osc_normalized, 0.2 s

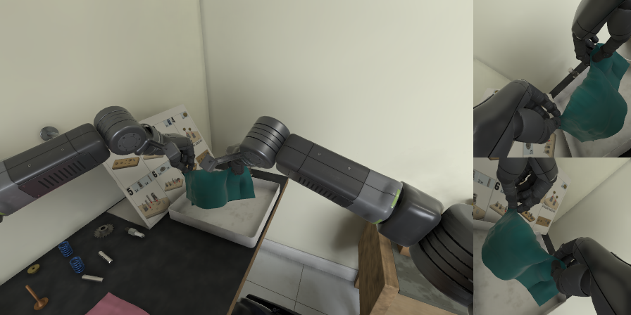R 643 88 176, 26 1 -97, 83 50 23, 0, tips 19 69 109, 20 77 125, 4 70 124, -13 72 122, -28 75 109. L 645 236 192, 26 1 -97, -90 37 -24, 0, tips 18 -46 122, 21 -59 127, 4 -46 121, -12 -48 122, -28 -50 109. Base. Head 9 20. Camera 165 16 503, 87 14 -48, 15 -99 -2

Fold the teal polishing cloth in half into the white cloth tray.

[0.067, -0.016, -0.003, 0.004, -0.031, -0.077, 0.99, 0.000, 0.000, 0.000, 0.000, 0.000, 0.000, 0.000, 0.000, 0.000, 0.000, 0.000, 0.000, 0.000, 0.000, 0.000, 0.111, -0.012, 0.003, 0.005, -0.024, -0.078, 1.00, 0.000, 0.000, 0.000, -0.002, 0.006, -0.005, 0.000, 0.000, 0.000, 0.000, 0.000, 0.000, 0.000, 0.000, 0.000, 0.000, 0.000, 0.000, 0.000, 0.000]
